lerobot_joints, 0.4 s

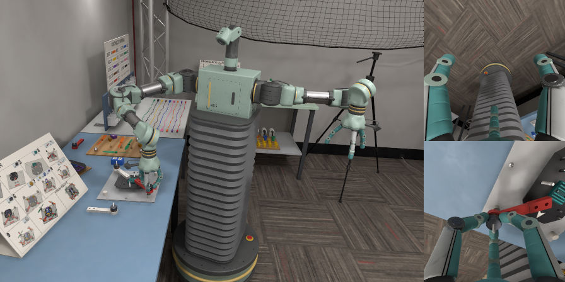R joints 83 36 -104 99 -124 86 24, 493 -179 69, 1 0 -100, -96 -28 -1, 22, tips 0 -20 146, 16 9 146, -17 9 146. L joints 93 110 -71 114 -138 142 -42, 204 579 304, 0 0 -100, 99 15 0, 142, tips 0 82 147, 71 -41 147, -71 -41 147. Torso joints 412. Base. Camera 1485 420 810, -87 -29 -41, -34 94 6
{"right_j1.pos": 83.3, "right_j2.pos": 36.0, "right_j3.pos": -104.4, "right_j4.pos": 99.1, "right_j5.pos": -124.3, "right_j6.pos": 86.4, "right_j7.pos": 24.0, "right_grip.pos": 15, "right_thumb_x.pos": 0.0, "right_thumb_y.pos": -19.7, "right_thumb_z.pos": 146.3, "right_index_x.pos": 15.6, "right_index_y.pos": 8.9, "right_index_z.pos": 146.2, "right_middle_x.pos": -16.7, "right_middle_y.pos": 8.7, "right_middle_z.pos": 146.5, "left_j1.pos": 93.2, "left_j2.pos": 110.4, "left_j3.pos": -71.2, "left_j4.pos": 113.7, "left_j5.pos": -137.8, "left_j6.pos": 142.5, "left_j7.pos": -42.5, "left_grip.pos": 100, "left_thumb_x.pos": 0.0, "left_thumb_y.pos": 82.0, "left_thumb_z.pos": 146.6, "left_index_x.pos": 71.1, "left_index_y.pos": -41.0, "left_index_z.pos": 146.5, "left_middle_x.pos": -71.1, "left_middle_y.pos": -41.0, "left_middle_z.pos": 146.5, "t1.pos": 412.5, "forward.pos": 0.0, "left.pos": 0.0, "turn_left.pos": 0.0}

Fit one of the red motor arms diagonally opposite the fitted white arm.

{"right_j1.pos": 82.1, "right_j2.pos": 35.5, "right_j3.pos": -104.7, "right_j4.pos": 98.2, "right_j5.pos": -124.8, "right_j6.pos": 85.4, "right_j7.pos": 23.6, "right_grip.pos": 5, "right_thumb_x.pos": 0.0, "right_thumb_y.pos": -3.5, "right_thumb_z.pos": 138.3, "right_index_x.pos": -2.4, "right_index_y.pos": -2.8, "right_index_z.pos": 135.2, "right_middle_x.pos": 2.5, "right_middle_y.pos": -5.0, "right_middle_z.pos": 134.5, "left_j1.pos": 93.2, "left_j2.pos": 110.4, "left_j3.pos": -71.1, "left_j4.pos": 113.7, "left_j5.pos": -137.8, "left_j6.pos": 142.5, "left_j7.pos": -42.5, "left_grip.pos": 100, "left_thumb_x.pos": 0.0, "left_thumb_y.pos": 82.0, "left_thumb_z.pos": 146.6, "left_index_x.pos": 71.1, "left_index_y.pos": -41.1, "left_index_z.pos": 146.5, "left_middle_x.pos": -71.1, "left_middle_y.pos": -41.0, "left_middle_z.pos": 146.5, "t1.pos": 412.5, "forward.pos": 0.0, "left.pos": -0.1, "turn_left.pos": 0.0}
